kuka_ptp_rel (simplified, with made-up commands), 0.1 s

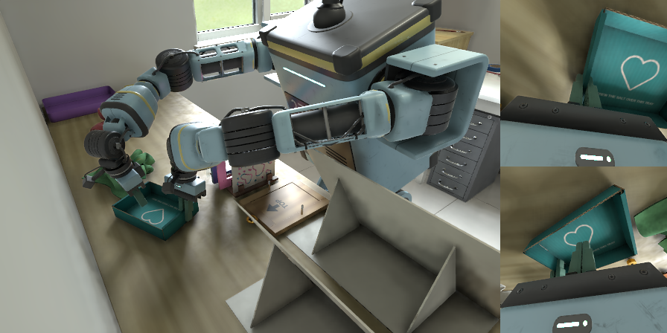R joints 108 18 -112 60 -74 82 -154, 562 -170 864, -23 -5 -97, 23 -97 -1, 0. L joints 107 -12 -117 71 -92 68 -62, 458 -99 820, 12 8 -99, 53 -85 0, 6. Torso joints 455. Base. Camera 594 631 1434, -36 -76 -54, -89 45 -4

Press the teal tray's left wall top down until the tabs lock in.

R: PTP_REL {A1 -0.76, A2 -3.38, A3 0.62, A4 -5.09, A5 1.52, A6 3.20, A7 -0.36}
R: GRIP(5.0)
L: PTP_REL {A1 -0.01, A2 -0.07, A3 0.00, A4 -0.07, A5 0.01, A6 0.03, A7 0.00}
